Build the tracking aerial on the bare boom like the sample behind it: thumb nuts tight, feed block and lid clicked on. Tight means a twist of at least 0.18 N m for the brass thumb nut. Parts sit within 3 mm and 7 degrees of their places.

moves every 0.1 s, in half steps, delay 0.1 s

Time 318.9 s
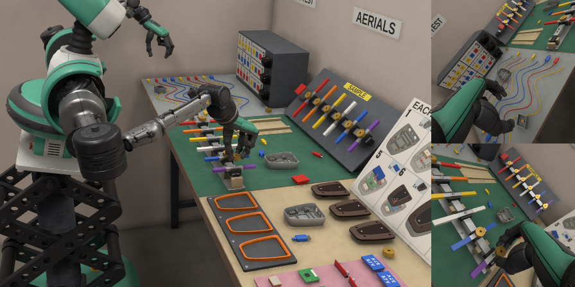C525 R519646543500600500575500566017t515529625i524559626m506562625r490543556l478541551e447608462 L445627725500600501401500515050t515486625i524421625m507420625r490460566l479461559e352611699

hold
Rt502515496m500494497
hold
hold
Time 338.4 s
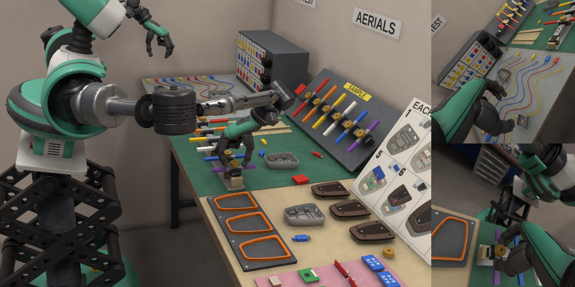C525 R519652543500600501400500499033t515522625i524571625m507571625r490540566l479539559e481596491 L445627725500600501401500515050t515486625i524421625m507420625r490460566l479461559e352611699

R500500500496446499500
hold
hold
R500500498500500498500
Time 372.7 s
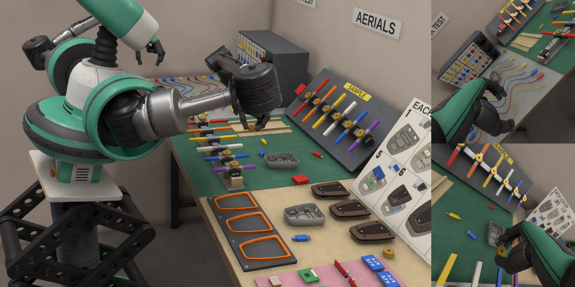C525 R529639580501599488600500501017t515530624i524561625m506563625r490543556l478542551e526585501 L439627696500600501400500494050t515486625i524421625m507420625r490460566l479461559e353610651

R432496555e471458575
R437496553e470468572
R442502551e476490568
R447500550e478498562
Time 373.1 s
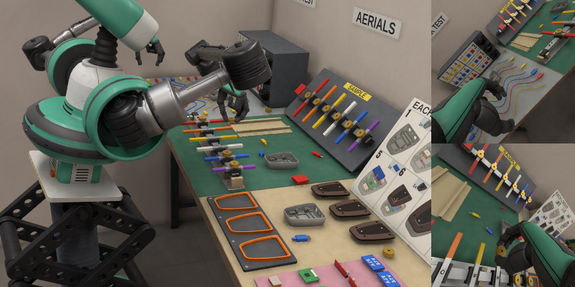C525 R514638592501599488600500501017t515530624i524561625m506563625r490543556l478542551e520576517 L439627696500600501400500494050t515486625i524421625m507420625r490460566l479461559e354610651

R453506544e479500554
R456508541t501516495i498492497m500493497
R460510536t500514496i498493498
R466512532502502501500t500513496m500494498
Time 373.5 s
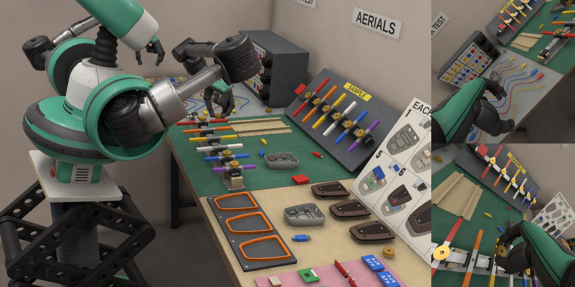C525 R504640601500599488600500501017t515530624i524561625m506564625r490543556l478542551e515576529 L439627696500600501400500494050t515486625i524421625m507420625r490460566l479461559e353610651

R472516528
R479522522
R485522516
R491522507
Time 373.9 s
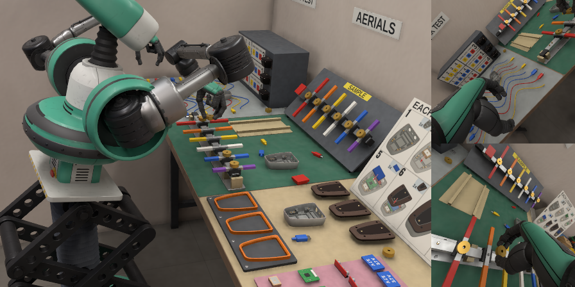C525 R499644607500599488600500500017t514530624i524561625m506564625r490543556l478542551e512579537 L439627696500600501400500494050t515486625i524421625m507420625r490460566l479461559e353610651

R497520503
R500516500
R500510500
hold
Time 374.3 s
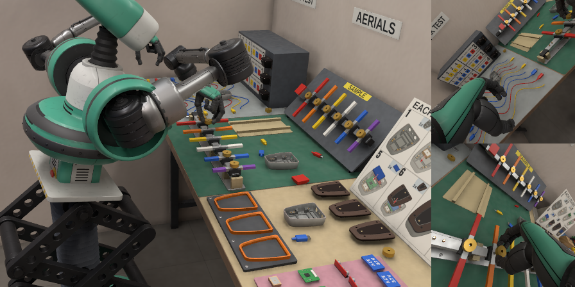C525 R498648608500599488600500500017t514530624i524561625m506564625r490543556l478542551e512581539 L439627696500600501400500494050t515486625i524421625m507420625r490460566l479461559e353610651

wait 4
R501498498
hold
Rt502513496
hold
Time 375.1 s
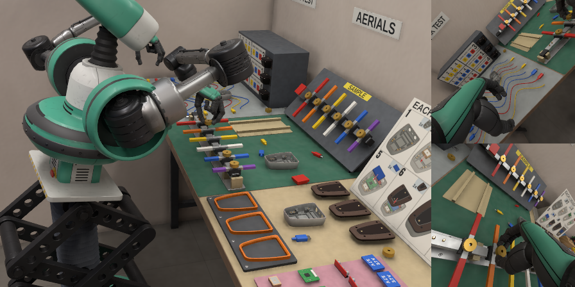C525 R498648608500599488600500500017t514530624i524561625m506564625r490543556l478542551e512581539 L439627696500600501400500494050t515486625i524421625m507420625r490460566l479461559e353610651

hold
hold
R497502501504500500500
R497504501507500498500
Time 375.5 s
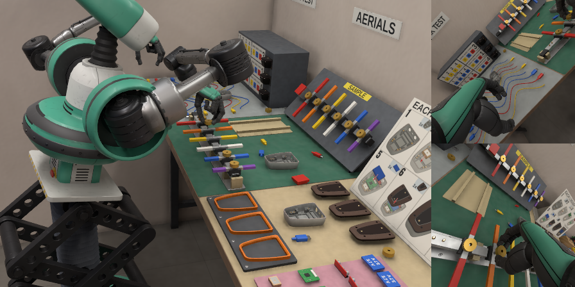C525 R498648608500599488600500500017t515530624i524561625m506564625r490543556l478542551e512581539 L439627696500600501400500494050t515486625i524421625m507420625r490460566l479461559e353610651

R498506499
R500508500
R500506500e497498503
R500504500e497496501
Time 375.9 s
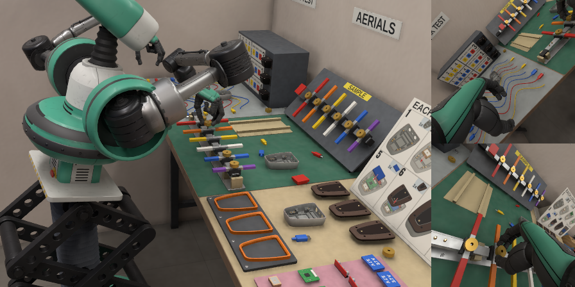C525 R498649608500600491600500500017t515530624i524561625m506564625r490543556l478542551e512582539 L439627696500600501400500494050t515486625i524421625m507420625r490460566l479461559e353610651

R498504499
R500506500
R500506500
hold
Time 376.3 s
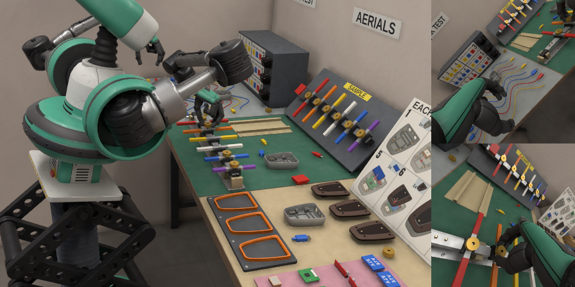C525 R498651608500600491600500500017t515530624i524561625m506564625r490543556l478542551e512582539 L439627696500600501400500494050t515486625i524421625m507420625r490460566l479461559e353610651

hold
R500500496510494502500t501509498i499494498m500495498
R498502493521486502500t500503499i500498499m500498499
R498500493516464502500t500499500i500501500m500501500
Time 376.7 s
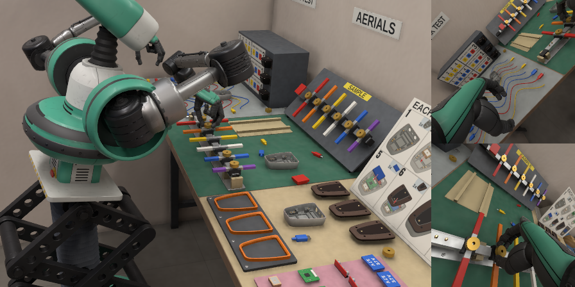C525 R498651608500600494600500502017t515530624i523561625m506564625r490543556l478542551e513582538 L439627696500600501400500494050t515486625i524421625m507420625r490460566l479461559e353610651

R498498495506438502500t499499500i500501500m500502500e527490442
R499498497499412502500t499498500i500501500m500502500
R501498498500396500500t499498500i500502500m500503500
R501498496500388500500t500494500i499506500m500505501r500499501l500499501e537516398
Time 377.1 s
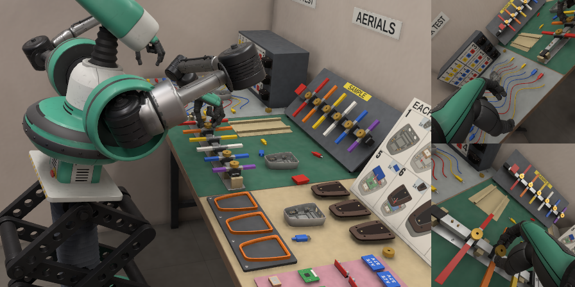C525 R497651607499600501590500543022t515528624i524564626m506566625r490543556l478542551e519581525 L439627696500600500400500494050t515486625i524421625m507420625r490460566l479461559e353610651

R501500496500386500500t500495500i499508499m500505500r500497503l500500503
R501498498502396501500r500498506l500499504e518516424
R502498501502408501500i500502500l501497504
R504498501502414501500r500500503l501498504
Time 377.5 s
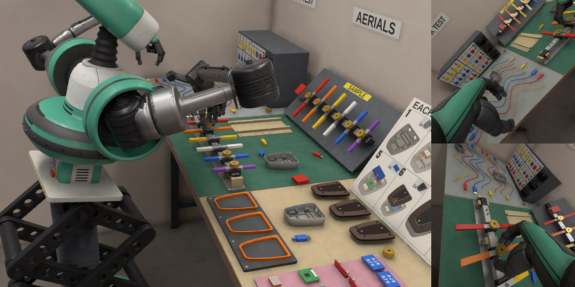C525 R497651607500600500532500595033t515523624i523572625m506571625r490540559l478541554e525585507 L439627696500600501400500494050t515486625i524421625m507420625r490460566l479461559e353610651

R504498501501416503500i501499500r500500502l501499504
R504498501501418503500r500500502e514564497
R502498501500414500500r500500502e514598514
R502502501500404500500r500500502
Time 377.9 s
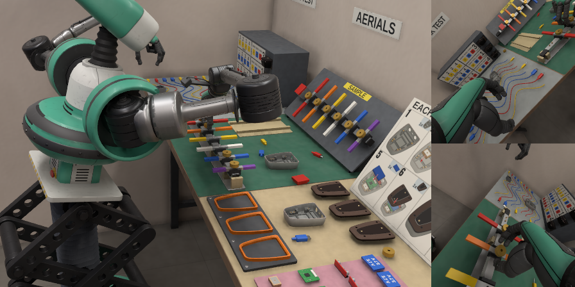C525 R498650607500600500472500596034t515522624i524571625m506571625r490540563l479539559e528593503 L439627696500600501400500494050t515486625i524421625m507420625r490460566l479461559e353610651

R502502501500396500500r500500502
R502500501500390500500
R499498502500386500500
R499500502500384500500e468502606
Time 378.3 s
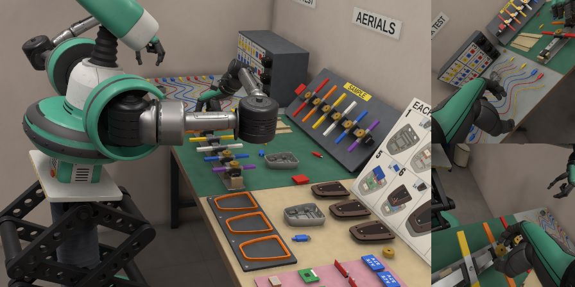C525 R499651607500600500415500552034t515522624i524571625m506571625r490540566l479539559e527609514 L439627696500600501400500494050t515486625i524421625m507420625r490460566l479461559e353610651

R499500502500384500500
R501500503501384498500e450482603
R499502502501384498500e445464594
R499500502500384496500e443456583
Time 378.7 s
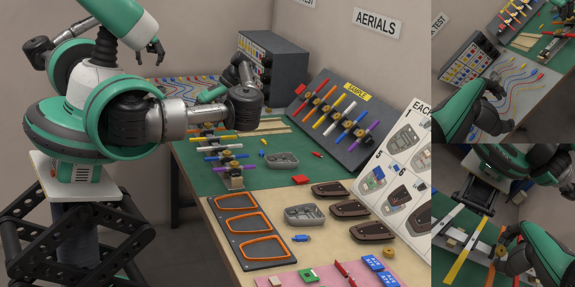C525 R498651607499600501405499470034t515522624i524571625m506571625r490540566l479539559e519609536 L439627696500600501400500494050t515486625i524421625m507420625r490460566l479461559e353610651

R500500500500402496500e452452559
R502498501499446497500
hold
R503500499499498497500
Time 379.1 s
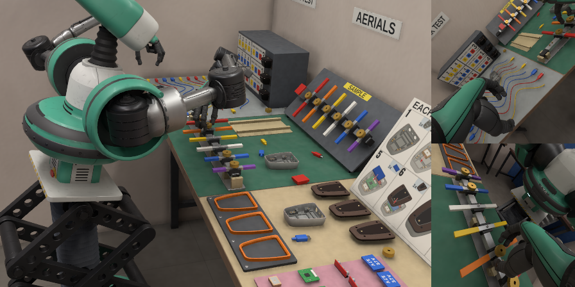C525 R498651608499600501442500418034t515522624i524571625m506571625r490540566l479539559e510600548 L439627696500600501400500494050t515486625i524421625m507420625r490460566l479461559e353610651

hold
Rt500504500i500497500m501496500
R500500500501504498500t500510500i500491500m501491500
R500500500501508498500t500508500
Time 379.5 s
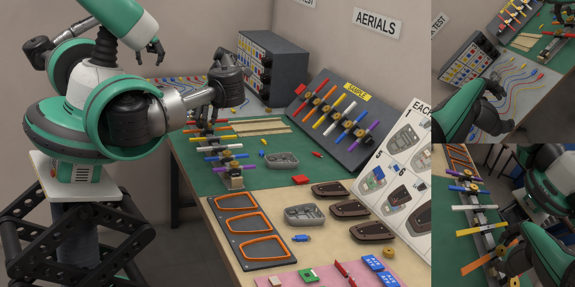C525 R498651608500600500443500418032t515523624i524571625m506571625r490540566l479539559e510600549 L439627696500600501400500494050t515486625i524421625m507420625r490460566l479461559e353610651

R501500498500512500500t501505499i499498500m500498499
R501500498500518500500t501509497i499498499m499496498r500501498l500500498
R500500500500534500500t502516495i499495498m499493497r500500497
R500500500500556500500t502516495i499493498m499492497r500500497l501500497e525500467
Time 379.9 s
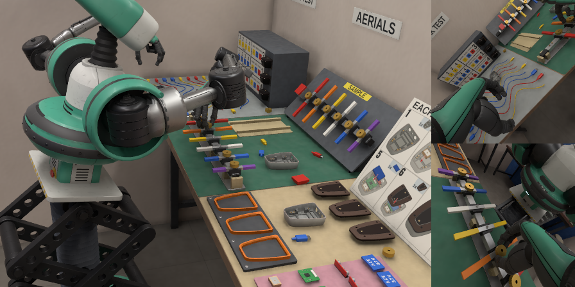C525 R498651607500600500436500423020t515530624i523565625m507566625r490540565l479539559e511601547 L439627696500600501400500494050t515486625i524421625m507420625r490460566l479461559e353610651

R501498498500586500500t502517495i499492498m500490497r500500497
R501498498502606501500t501516495r500500497l501501497e553500417
R501500498502614501500i499492498r500500497
R501500498500616500500r500500497l500500498e547490394
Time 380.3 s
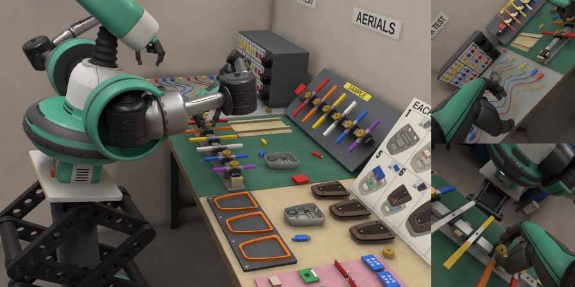C525 R498651608501600500404501470017t515532624i524564625m506565625r490540561l479539556e519601536 L439627696500600500400500494050t515486625i524421625m507420625r490460566l479461559e353610651

R501500498502618501500m499490496r500501497l500500498
R501500498502616501500e525466394
R501500498502614501500
R499498497502608501500r499501498l500501499e496430432
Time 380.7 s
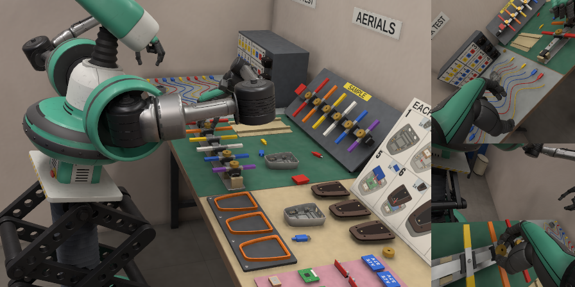C525 R499651607500600500415500552017t515532624i524563625m506564625r490541558l479540553e527597515 L439627696500600500400500494050t515486625i524421625m507420625r490460566l479461559e353610651

R498498499502592501500
R500498500502580501500e472410483
R497498501500574500500m500491497r500502499l500501499e455392504
R497498501500570500500e437380525
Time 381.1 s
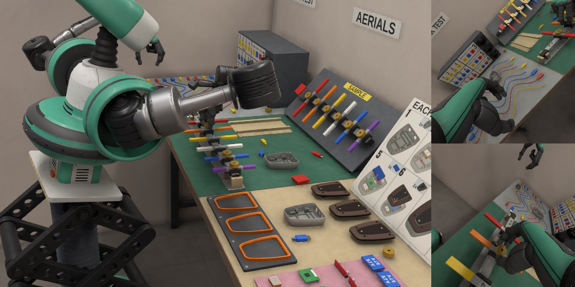C525 R498651607499600501468499595017t514532624i524563625m506564625r490541556l478541552e524581505 L439627696500600501400500494050t515486625i524421625m507420625r490460566l479461559e353610651

R500500500500566500500e437402531
R498500499500564500500e465454525
R498502499498574499500e500508522
R500500500500592500500e509526538
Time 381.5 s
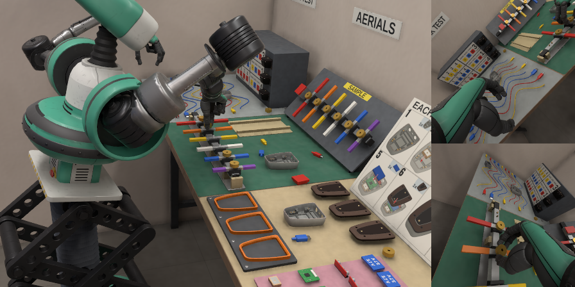C525 R498651607500600501516499599017t514532624i524563625m506564625r490543556l478542551e514563510 L439627696500600500400500494050t515486625i524421625m507420625r490460566l479461559e353610651

R499500502500608500500
R499500502500616500500e462488588
R499500502500618500500
R499500502500618500500e448500596
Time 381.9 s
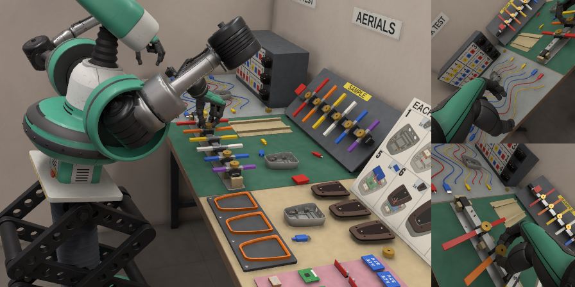C525 R498651607499600501578500562017t514532624i524563625m506564625r490543556l478542551e511564522 L439627696500600501400500494050t515486625i524421625m507420625r490460566l479461559e354610651

R499500502498618499500e472536590
R499500502497618501500e508588580
R499500502499618502500e529628569
R500500500499618502500e518632558
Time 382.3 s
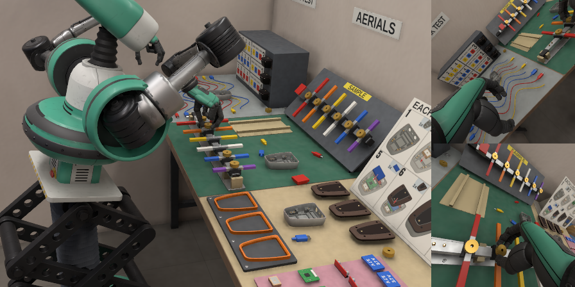C525 R497651608500600502598500482017t513532624i524563625m506564625r490543556l478542551e506572540 L439627696500600501400500494050t515486625i524421625m507420625r490460566l479461559e353610651

R499500497499600502500
R499500497497556501500t504517495i498492497m500491496
hold
hold
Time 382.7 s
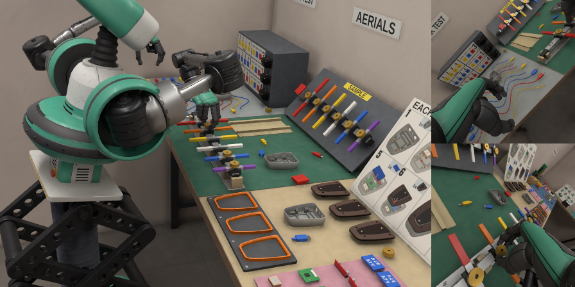C525 R498651608500600501566500424017t514532624i524563625m506564625r490543556l478542551e508590549 L439627696500600501400500494050t515486625i524421625m507420625r490460566l479461559e353610651

hold
R501500498502494501500t501510497i499495499m500495498
R501498498502486501500t500502500i500499500m500499500
R501496498500464500500t500499500i500501500m500501500
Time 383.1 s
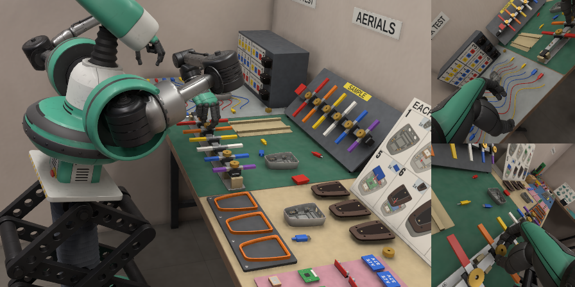C525 R498652608500600501566501425017t515531624i524563625m506564625r490543556l478542551e508590548 L439627696500600501400500494050t515486625i524421625m507420625r490460566l479461559e353610651

R499496497500440500500t500499500i500502500m500502500
R498498499500414500500t499499500i500502500m500502500e530492460
R501498498500394500500t499498500i500503500m500503500
R501500498500386500500t499494500i500506500m500505500r500498502l500499502
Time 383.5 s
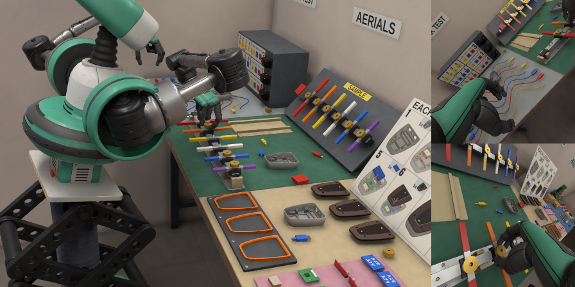C525 R497651608500600501591501458022t516529624i524565625m506566625r490543556l478542551e512588543 L439627696500600500400500494050t515486625i524421625m507420625r490460566l479461559e353610651

R499498497500386500500r500499504l500499503e544482414
R499500497500386500500r500497504l501497504
R501500498500384500500r500499505l501499505e539498399
R501502496500384500500r500500504
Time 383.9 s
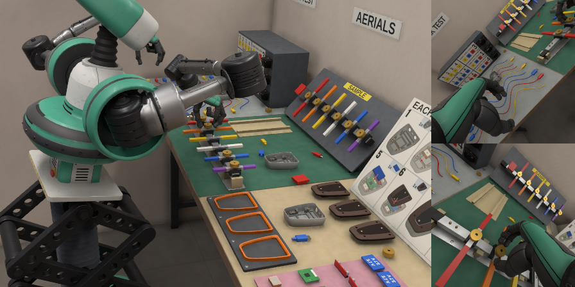C525 R498651607500600501592500540033t514523624i524571625m506571625r490541559l478540554e521586526 L439626696500600501400500494050t515486625i524421625m507420625r490460566l479461559e353610651

R503498497502386501500r500500504l500500503
R503498499501394503500r500500502e520528420
R502500501501404503500r500500502l500500502
R502500501501410503500r500500502
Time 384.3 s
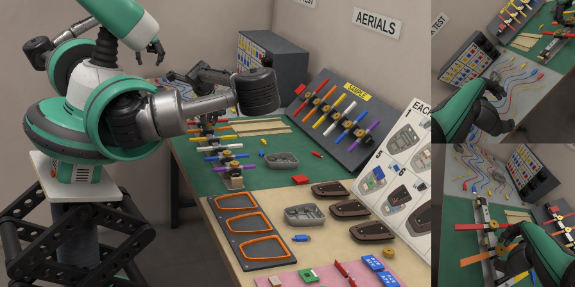C525 R498651607500600500532500595033t514523624i524571625m506571625r490540564l478539558e527590507 L439627696500600501400500494050t515486625i524421625m507420625r490460566l479461559e354610651

R504500501501414503500
R504498501501414503500
R501498503500408500500e506584524
R502500501500400500500
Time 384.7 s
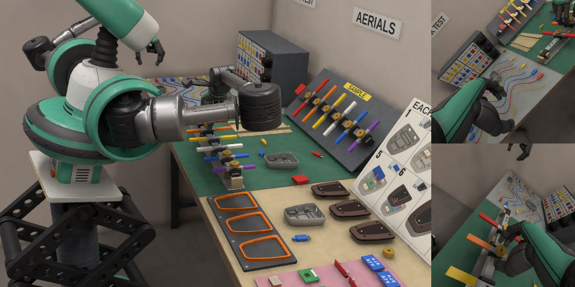C525 R498651607500600500469500595033t514523624i524571625m506571625r490540566l478539560e528598503 L439627696500600501400500494050t515486625i524421625m507420625r490460566l479461559e354610651

R502502501499392502500
R501500503500388500500
R499500502500384500500
R499500502500384500500e466492607
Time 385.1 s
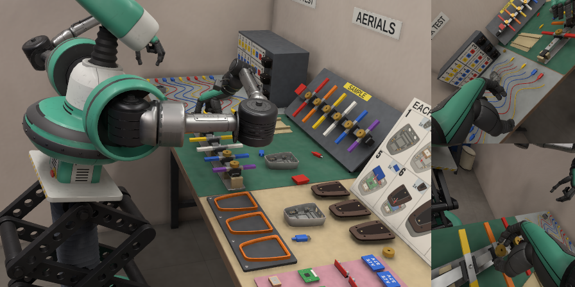C525 R499651607500600500412500547033t514523624i524571625m506571625r490540566l478539560e527611516 L439627696500600501400500494050t515486625i524421625m507420625r490460566l479461559e353610651

R499500502500384500500
R499502502501384498500e449470600
R499502502499384497500e442450589
R500498500500384496500e442442579
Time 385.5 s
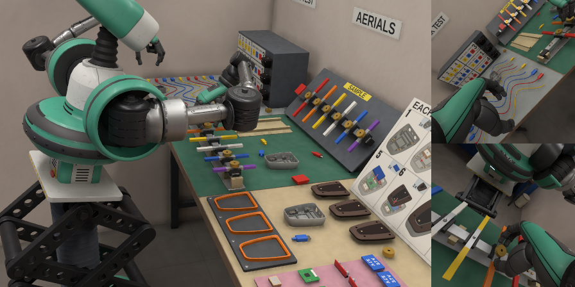C525 R498651608498600501406499465033t514523624i524571625m506571625r490540566l478539560e519609537 L439627696500600501400500494050t515486625i524421625m507420625r490460566l479461559e353610651

R500498500500414496500e457456552
R502498501500458496500
hold
hold
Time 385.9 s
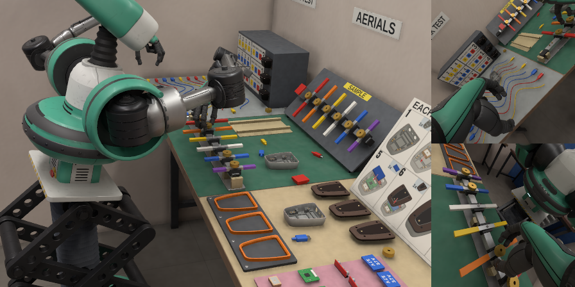C525 R498651608499600501443500418033t514523624i524571625m506571625r490540566l478539560e510601548 L439627696500600501400500494050t515486625i524421625m507420625r490460566l479461559e353610651

Rt501501500
R500500500500504500500t501506500i499495500m500494500
R500500500500506500500t500511500i499489500m500489500
R501500498500508500500t500502500i500494500m501495500
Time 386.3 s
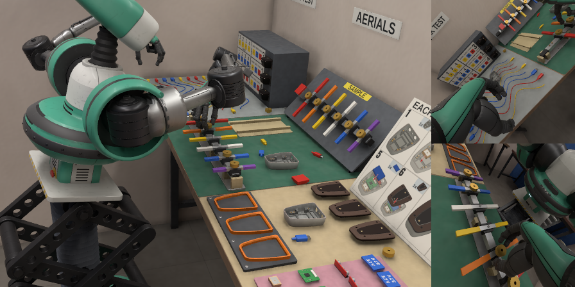C525 R498651608500600501443500418030t515524624i524570625m506570625r490540566l478539560e510600548 L439627696500600501400500494050t515486625i524421625m507420625r490460566l479461559e353610651

R501500498500514500500t500505499i500499500m500499499r500500499l501500499
R503500499500530500500t501512496i499498498m500496497r500500497l501500498
R503500499500548500500t502519493i499494497m499492496l501500497e522500476
R501498498500576500500t502517495i499493498r500500497
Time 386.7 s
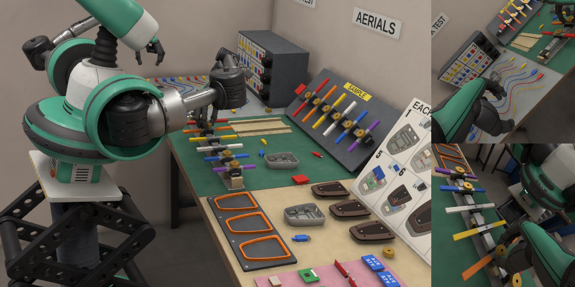C525 R498652608500600501433500426019t515531624i524565625m506565625r490540565l479539559e512601547 L439627696500600501400500494050t515486625i524421625m507420625r490460566l479461559e353610651

R501498498500602500500t502516495m500490497r500500497l501500498e550502425
R501498498500616500500i499492498r500500497l500500498
R501498498500618500500r500500497l500500498e550492393
R499498497502618501500r500500497l500500498
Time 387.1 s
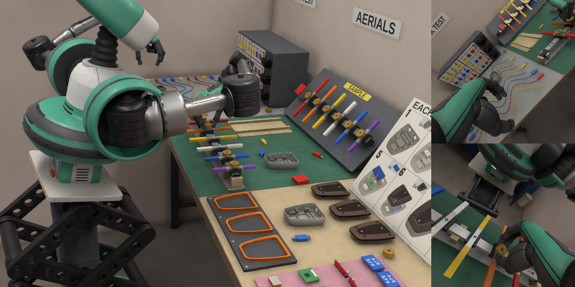C525 R499652608501600500401501484017t515532623i524564625m506565625r490540561l479540556e521601533 L439627696500600501400500494050t515486625i524421625m507420625r490460566l479461559e353610651

R499498497502616501500e529470396
R499498497502614501500r500501497l500501498
R499498497502612501500e501436423
R498498499502598501500
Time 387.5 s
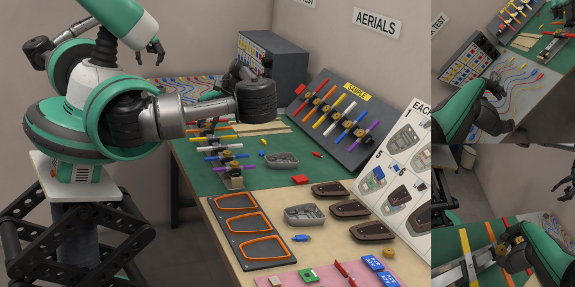C525 R499651607500600499423501564017t515532624i524564624m506565625r490540558l479540553e527596512 L439627696500600500400500494050t515486625i524421625m507420625r490460566l479461559e353610651

R498498499502582501500r499501499l500501499e476410474
R498498499503574499500
R497498501501570498500e443384519
R500498500500568500500r500502499l500501499
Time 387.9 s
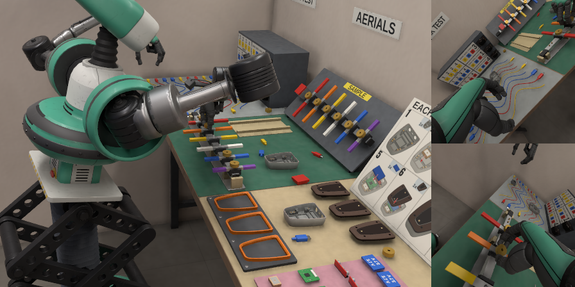C525 R498651607500600501476499597017t515532624i524563624m506565625r490542556l478541552e523577505 L439627696500600501400500494050t515486625i524421625m507420625r490460566l479461559e354610651

R498498499499566502500e455438528
R498500499499570502500e493496519
R499500502500586500500e512526530
R499500502500604500500
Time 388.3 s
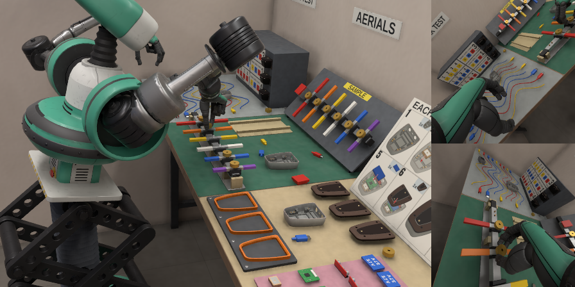C525 R498652607499600500525500597017t514532624i524563624m506565625r490543556l478542551e514564510 L439627696500600500400500494050t515486625i524421625m507420625r490460566l479461559e353610651

R499500502500614500500
R499500502500618500500e453488595
R499500502498618499500
R499498502498618499500e463522591
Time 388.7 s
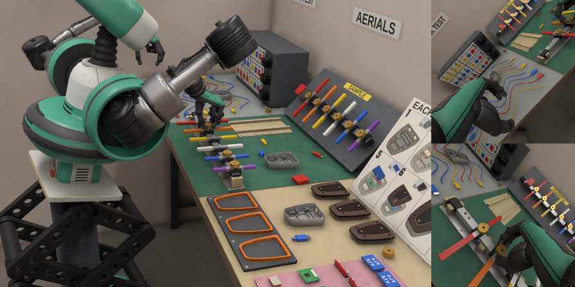C525 R498652607499600501587500550017t515532624i524563624m506565625r490543556l478542551e510565525 L439627696500600501400500494050t515486625i524421625m507420625r490460566l479461559e353610651

R499500504500618500500e496572582
R499500502500618500500e522618571
R500500500499618502500e525640559
R500500500499610502500
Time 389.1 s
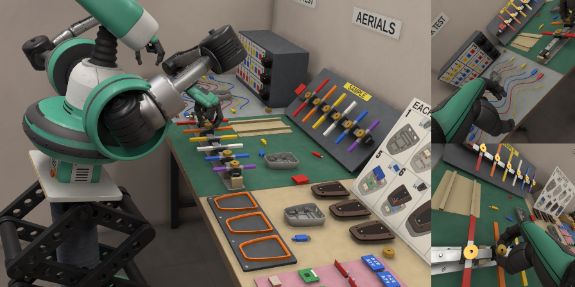C525 R498652608501600502595500467017t514532624i524563624m506565625r490543556l478542551e508578542 L439627696500600501400500494050t515486625i524421625m507420625r490460566l479461559e353610651

R501498498499570502500
R499500497499526502500
Rt504517494i498494498m499490495
hold
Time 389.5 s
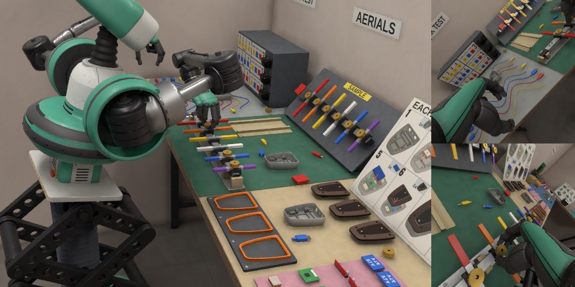C525 R498652608501600501565501424017t514532624i524563624m506565625r490543556l478542551e508591549 L439627696500600501400500494050t515486625i524421625m507420625r490460566l479461559e353610651

Rt502513496i499495499m500493497
R498498499500496500500t500504499i500498500m501498500
R501496498500486500500t499500500i501500500m501501501
R501496498500462500500t499499500i500501500m500501500e508482486
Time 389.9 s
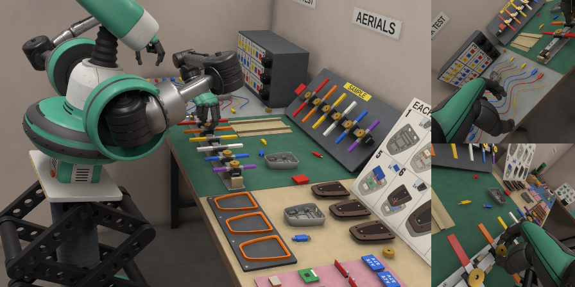C525 R498652608500600501566501425018t516531624i524564625m506565625r490543556l478542551e508591549 L439627696500600501400500494050t515486625i524421625m507420625r490460566l479461559e353610651

R499496497500438500500t499499500i500502500m500502500e519486473
R499496497500414500500t499498500i500503500m500503500e533496457
R499498497500396500500t499495500i500505500m500505500r500499501l500499501
R501500498500386500500t499494500i500505500r500499502l501498504e540478428
